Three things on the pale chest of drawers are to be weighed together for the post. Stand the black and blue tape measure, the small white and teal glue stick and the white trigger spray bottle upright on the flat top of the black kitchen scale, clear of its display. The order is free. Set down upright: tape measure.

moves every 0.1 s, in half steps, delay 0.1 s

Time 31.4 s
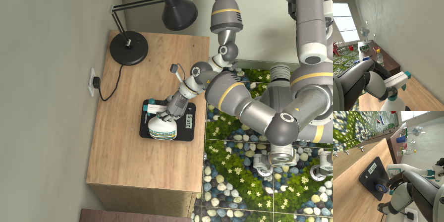C568 R526890434444580522471505405045t513510604i518568606m503568605r489569603l476570591e559826521 L495848392443581514524500597018t513478604i518447606m503448605r489450602l477451591e580799354

L505508542500506500500
L503508528500506500500
L506502515502506500500e492510501
L507500505l501501500
hold
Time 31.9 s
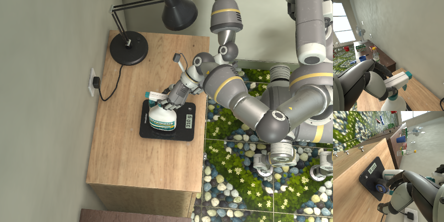C568 R526890434444580522471505405045t513510604i518568606m503568605r489569603l476570591e559826521 L496851402444581517529500596018t513479604i521448606m503448605r489449603l477450591e575802356

R500502500
hold
hold
hold
L502494500i496521490m501507497
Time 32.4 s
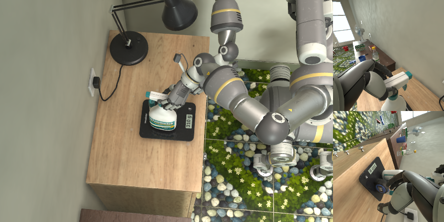C568 R526890434444580522471505405045t513510604i518568606m503568605r489569603l476570591e559826521 L496851402445581518530500595018t513479604i521448606m503448605r489449603l478450592e575803356

hold
hold
Li503519492l499501500
hold
L502496500498500500500
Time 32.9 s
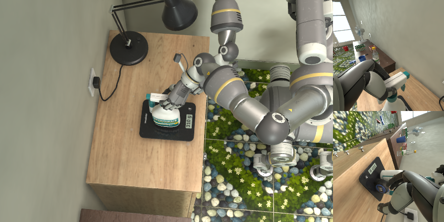C568 R526890434444580522471505405045t513510604i518568606m503568605r489569603l476570591e559826521 L496851402445581518530500595018t512478604i513447605m503448605r489451602l478452591e575803356

L502500500494500503500
L502506502493500507500e490508503
L502514502493500507500e490518499
L502516500494500505500t504466485i504521492l500501500e488522497
L502510500496500502500e490518499
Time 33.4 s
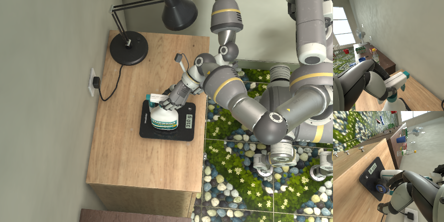C568 R526890434445580522471506405045t513510604i518568606m503568605r489569603l476570591e559827521 L496853402442580513530506595018t512478604i513447605m503448605r489451602l477452591e574804356

L502510500e492518497
L500506500e494516497
L504504500e495516494
hold
hold
